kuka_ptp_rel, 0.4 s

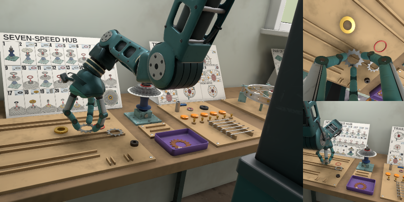R joints -3 14 84 40 -94 97, 460 90 50, 0 0 -100, 0 -100 0, 42, tips 0 -28 152, 27 15 152, -26 15 153. Torso joints 776. Base. Camera -198 317 367, 79 -53 -32, -52 -84 11

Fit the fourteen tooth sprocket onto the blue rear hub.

PTP_REL {A1 2.06, A2 0.64, A3 1.97, A4 0.18, A5 -2.12, A6 1.60}
GRIP(27.8)
